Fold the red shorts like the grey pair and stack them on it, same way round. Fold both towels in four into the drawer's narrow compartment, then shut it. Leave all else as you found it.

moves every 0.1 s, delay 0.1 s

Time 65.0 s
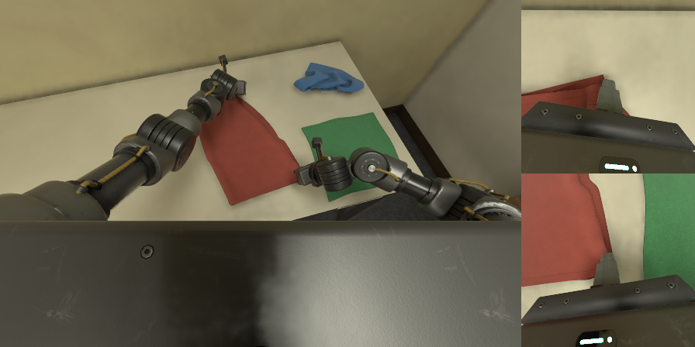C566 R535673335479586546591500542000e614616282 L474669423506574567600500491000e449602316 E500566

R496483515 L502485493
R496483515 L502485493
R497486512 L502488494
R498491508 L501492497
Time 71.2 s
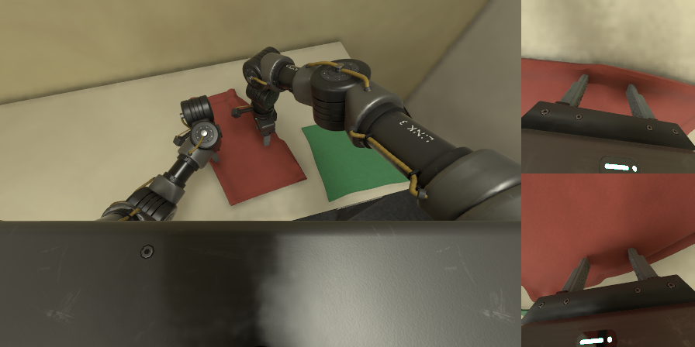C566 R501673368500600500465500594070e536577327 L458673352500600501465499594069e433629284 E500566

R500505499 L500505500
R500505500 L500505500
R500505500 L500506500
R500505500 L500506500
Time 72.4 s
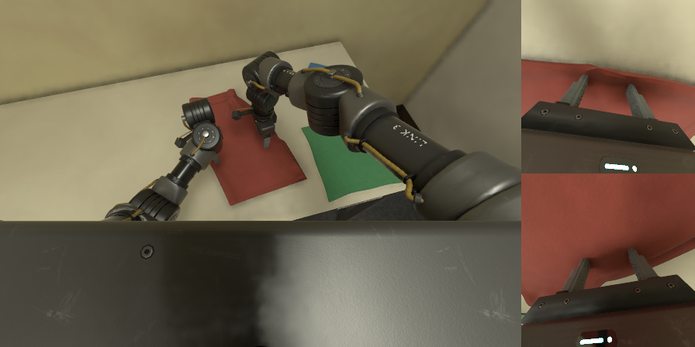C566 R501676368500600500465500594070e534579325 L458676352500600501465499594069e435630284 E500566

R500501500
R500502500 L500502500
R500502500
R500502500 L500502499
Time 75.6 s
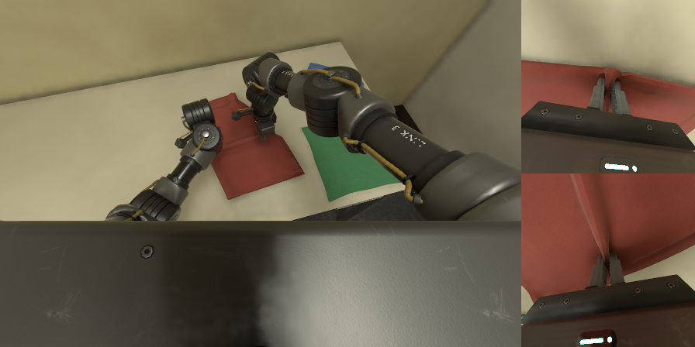C566 R501676369500600501465499594008e533579325 L458676352500600501465499594013e436630284 E500566

L499503500499500500493
hold
hold
R501504499 L500504500
hold
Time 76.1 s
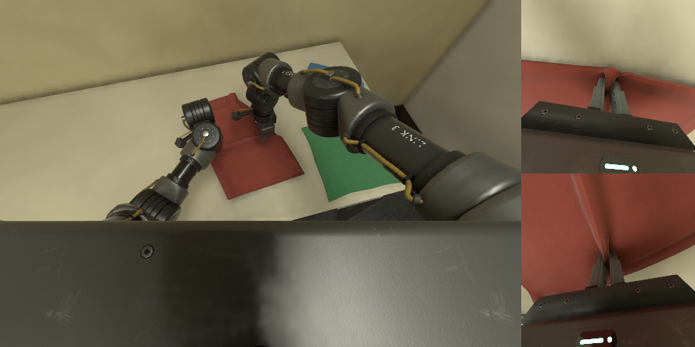C566 R501676369500600500465500594008e533579325 L458676352500600501465500594013e436630284 E500566

hold
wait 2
R501503499 L499503500
hold
hold
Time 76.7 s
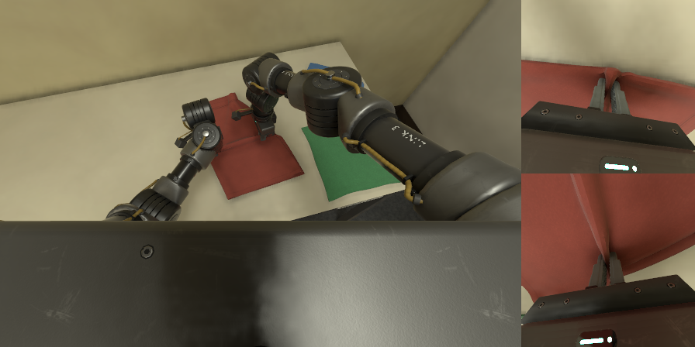C566 R501676369500600501465499594008e533579325 L458676352500600501465499594013e436630284 E500566

R501504500 L500504500
hold
R501503499
hold
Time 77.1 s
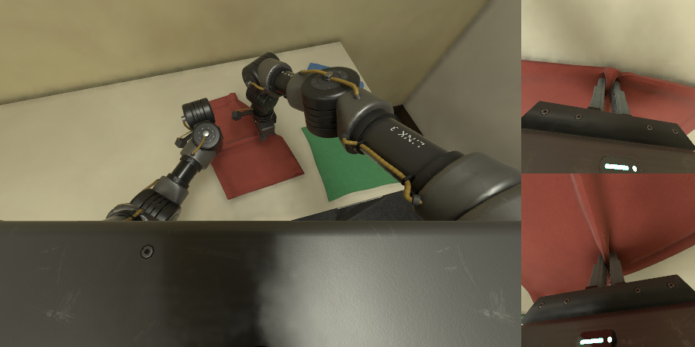C566 R501676369500600500465500594008e532579325 L458676353500600501465499594013e436630284 E500566

hold
R501504500
L499503500
hold
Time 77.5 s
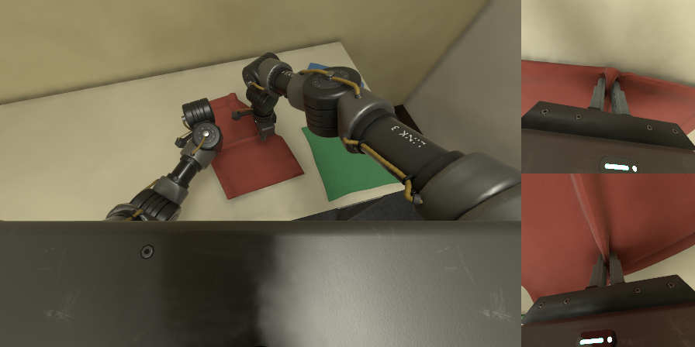C566 R501676369500600500465500594008e533579325 L458676352500600501465499594013e436630284 E500566

R501503499
L500504500
hold
R501504500
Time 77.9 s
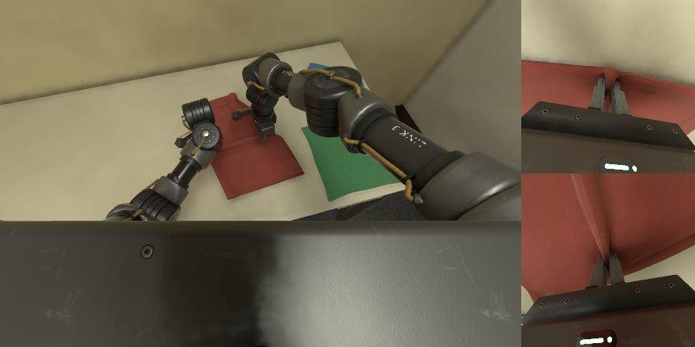C566 R501676368500600500465500594008e533579325 L458676352500600501465500594013e436630284 E500566

hold
hold
R501503499
hold
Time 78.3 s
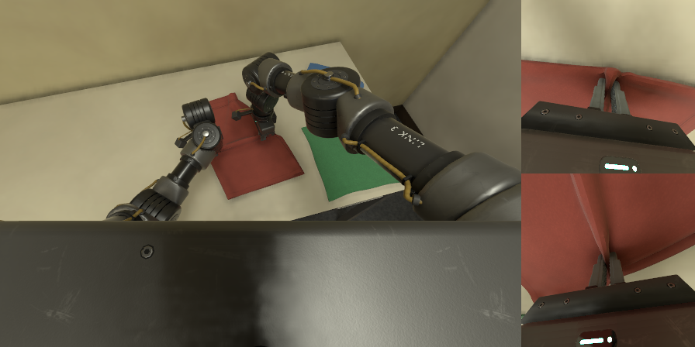C566 R501676369500600500465500594008e532579325 L458676352500600501465499594013e436630284 E500566

R501504500
hold
L499503500
hold
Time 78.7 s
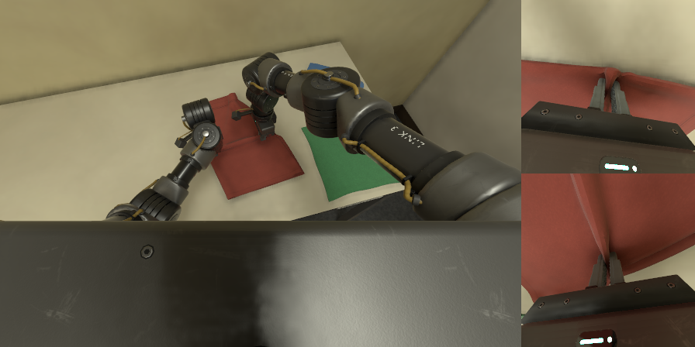C566 R501676369500600500465500594008e532579325 L458676352500600501465499594013e436630284 E500566

hold
R501503499 L500504500
hold
hold
hold
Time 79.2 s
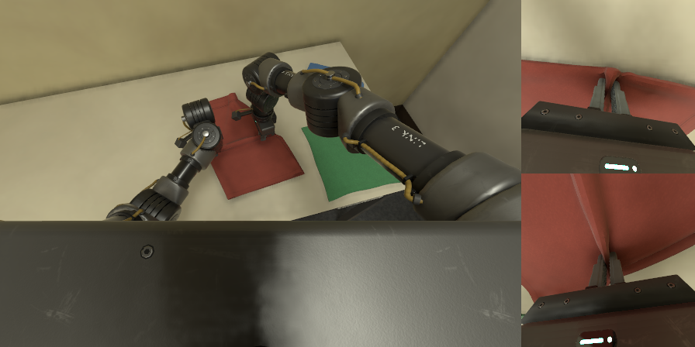C566 R501676369500600500465500594008e533579325 L458676352500600501465500594013e436630284 E500566

R501504500
hold
hold
hold
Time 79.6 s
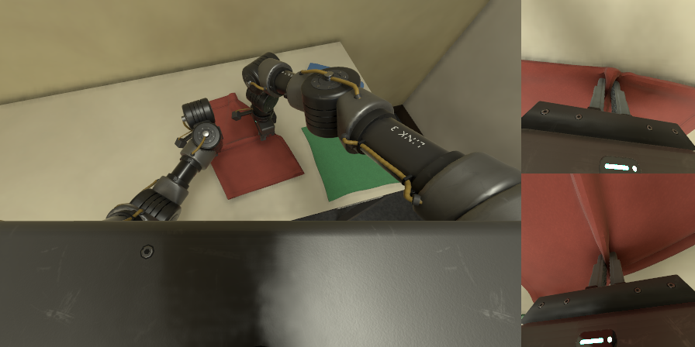C566 R501676369500600500465500594008e533579325 L458676352500600501465499594013e436630284 E500566

R501503500
hold
hold
R501504499 L499503500
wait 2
R501503500 L500504500
hold
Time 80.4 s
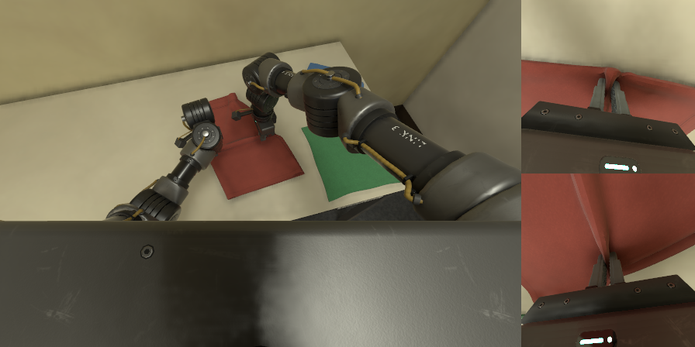C566 R501676369500600500465500594008e533579325 L458676352500600501465500594013e436630284 E500566

hold
R501504500
hold
hold
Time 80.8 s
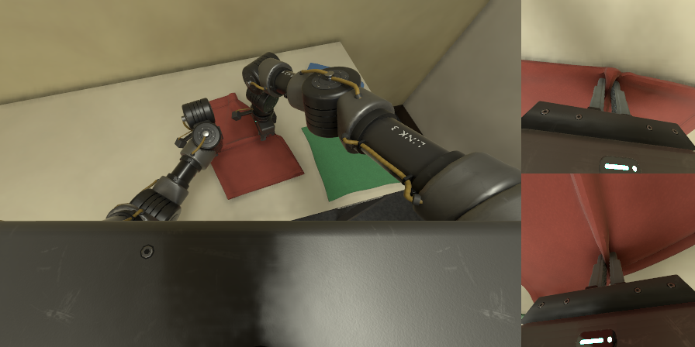C566 R501676369500600500465500594008e533579325 L458676352500600501465499594013e436630284 E500566

hold
L500503500
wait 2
R501498499502500500500 L499497500503500501500
R501492499505500501500 L499491500506500502500
R501484500508500502500 L499485500509500503500
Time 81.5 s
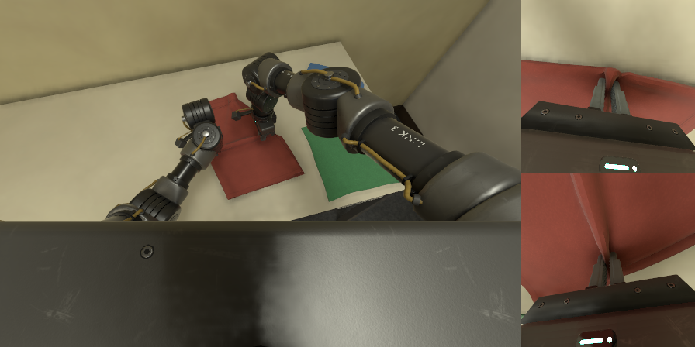C566 R501676368500600501465499594008e534579325 L458676352500600502465498594009e435630284 E500566

R501479500510500503500 L500479500510500503500
R500475500512500503500 L500476500511500503500
R500474500512500503500 L500475500512500503500
R500474500512500504500 L500475500512500503500
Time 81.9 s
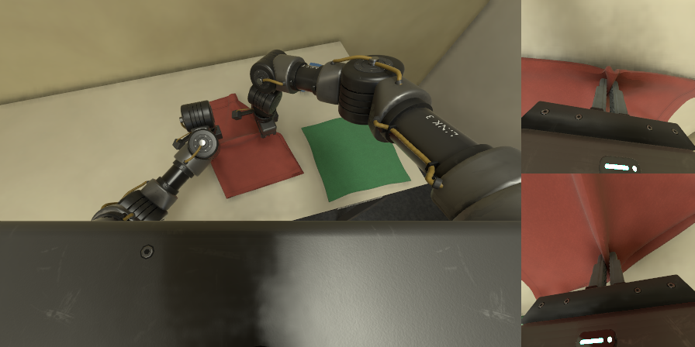C566 R501669368497599514465486593007e552577331 L457668352496599515465485593008e426630283 E500566

R500474500512500504500 L500474500512500503500
R500474500513500504500 L500473500512500503500
R500474500513500503500 L500474499512500503500
R500475500512500503500 L499476500512500502500
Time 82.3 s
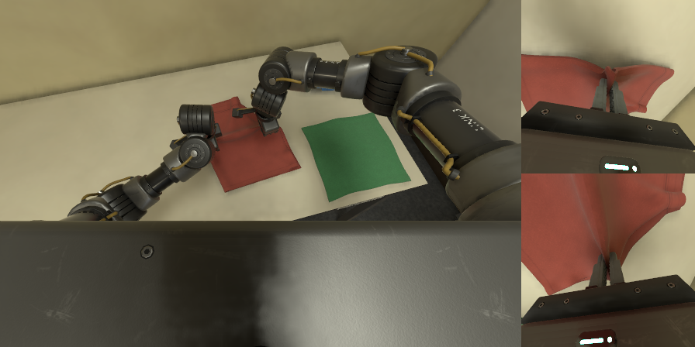C566 R501659368492595530466469589007e563574332 L458658352491595531466468589007e414626286 E500566

R500477500511500503500 L500478500511500502500
R500480500509500502500 L500481500509500502500
R501484500508500502500 L500483500508500502500
R500490500 L500490500
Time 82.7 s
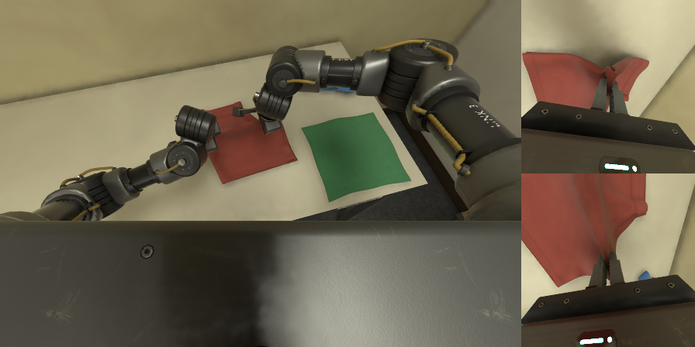C566 R502649368489589544468455583007e569571333 L458650352488589545468454583007e404619292 E500566

hold
L500499499500500500500
hold
L500500500
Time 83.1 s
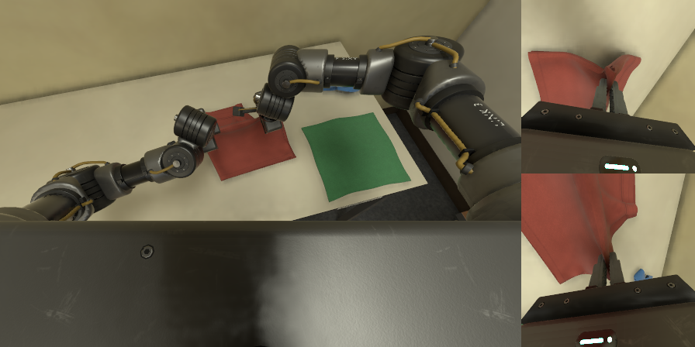C566 R502647368488587548468451581007e570571333 L457647352487587548468450581007e401616294 E500566

R500499499 L500499500
R500494499e500493500 L500494500e500493502
R500487500e500485500 L500486500e499485502
R500478500e501478500 L500479500e500478501
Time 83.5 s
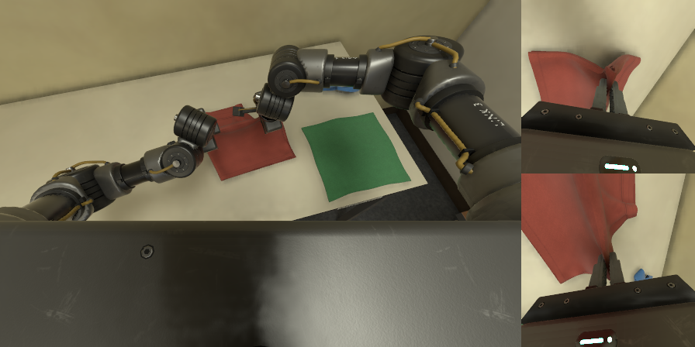C566 R502647368488587547468451581007e570570333 L457647352487587548468450581007e401616294 E500566

R500473499e501475500 L500473499e499475501
R500469499e501472501 L500469499e499473503
R501472500e500474501 L500472499e499474502
R500475500e500476500 L500476500e500476501
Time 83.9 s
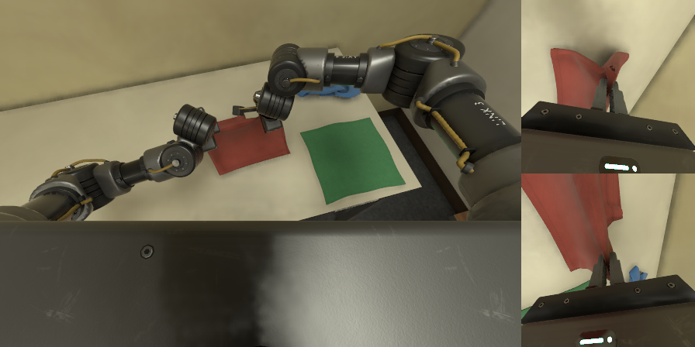C566 R501646368488587548468451581007e570570334 L457646352487587548468450581007e401615295 E500566

R500477500e500477500 L500477500e500476500
R500477500e500476500 L500476500e500476500
R501476500e501476500 L500476499e500476500
R500477499e501477500 L500477499e500477500
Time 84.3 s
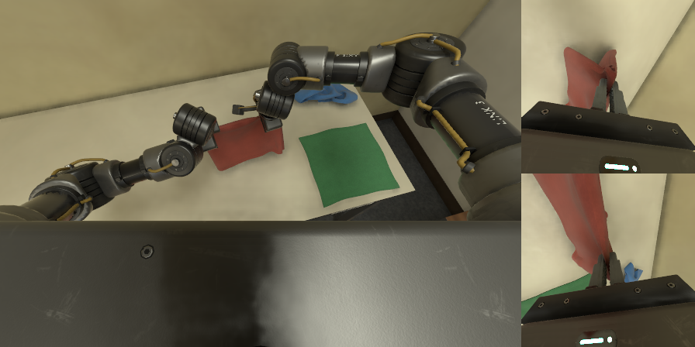C566 R502645368488587547468451581007e570569334 L458645352487587548468450581007e401615295 E500566

R500477499e501477500 L500478500e500477500
R500482500e500479499 L500481500e500479498
R500488500e501485499 L500487500e501484497
hold
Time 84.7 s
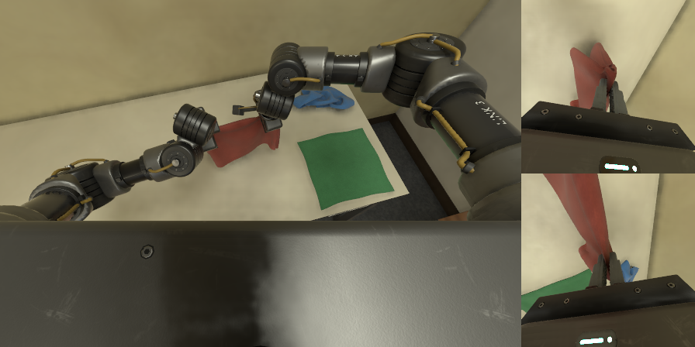C566 R502646368488587548468451581007e570570334 L458646352487587548468450581007e401616295 E500566

R500498499501500500500
hold
hold
hold
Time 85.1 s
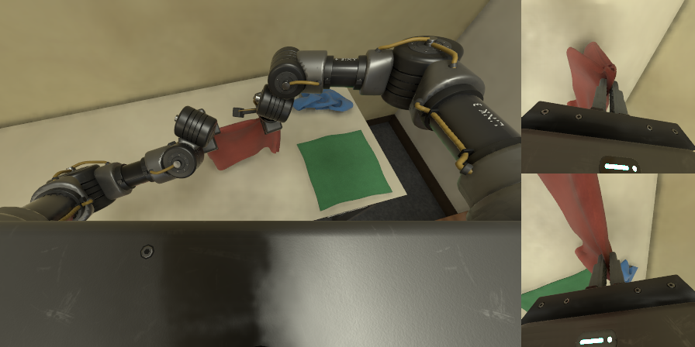C566 R501647368488587548468451581007e570571333 L458647352487587548468450581007e401616294 E500566

R501499500
hold
hold
hold
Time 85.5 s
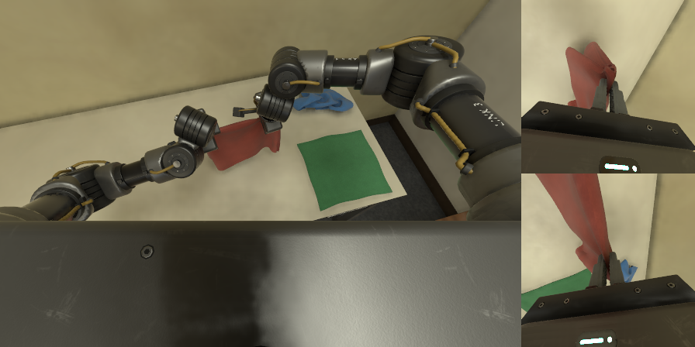C566 R502647368488587548468451581007e570571333 L458647352487587548468450581007e401616294 E500566

hold
hold
hold
hold
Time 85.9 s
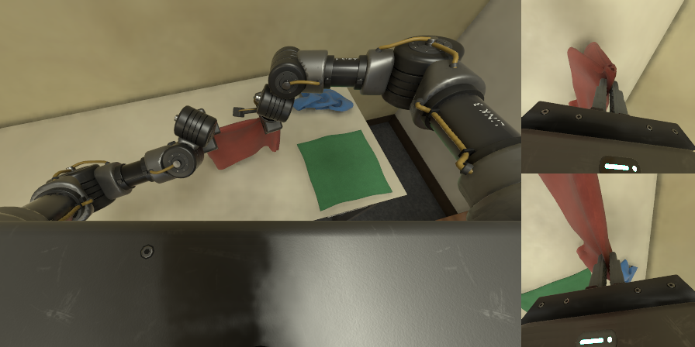C566 R502647368488587548468451581007e570571333 L458647352487587548468450581007e401616294 E500566

hold
hold
hold
hold
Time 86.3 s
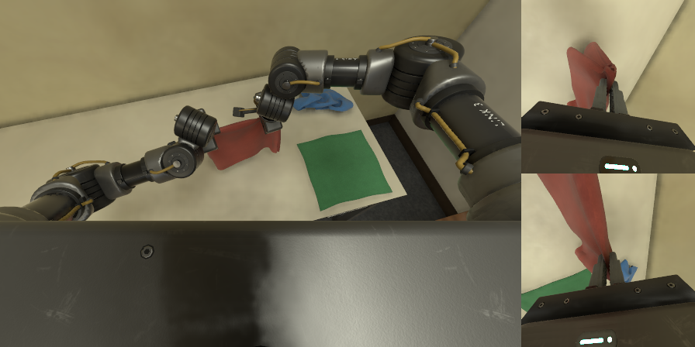C566 R502647368488587548468451581007e570571333 L458647352487587548468450581007e401616294 E500566

hold
hold
hold
hold
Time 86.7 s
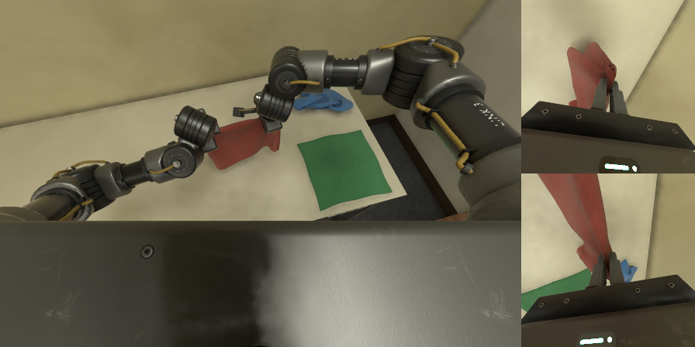C566 R502647368488587548468451581007e570571333 L458647352487587548468450581007e401616294 E500566

hold
hold
hold
hold
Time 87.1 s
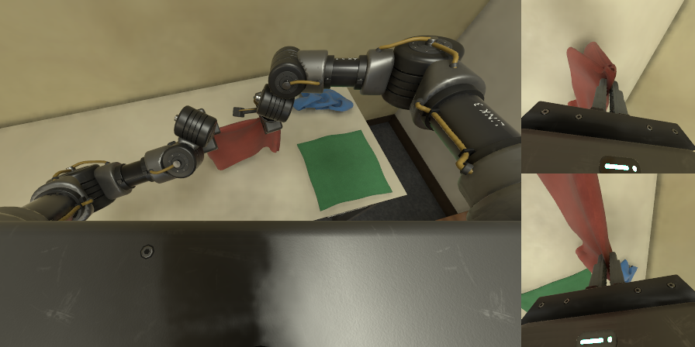C566 R502647368488587548468451581007e570570333 L458647352487587548468450581007e401616294 E500566

hold
hold
hold
hold
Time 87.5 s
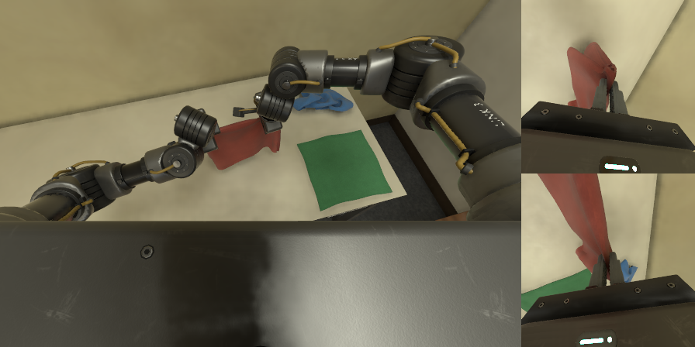C566 R502647368488587548468451581007e570570333 L458647352487587548468450581007e401616294 E500566

hold
hold
hold
hold
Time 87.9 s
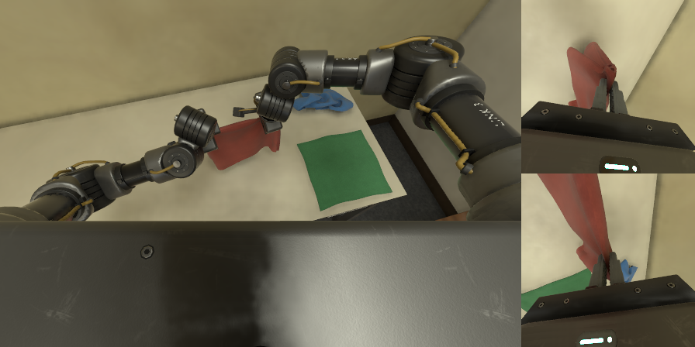C566 R502647368488587548468451581007e570570333 L458647352487587548468450581007e401616294 E500566

hold
hold
hold
B497500500
B489500498
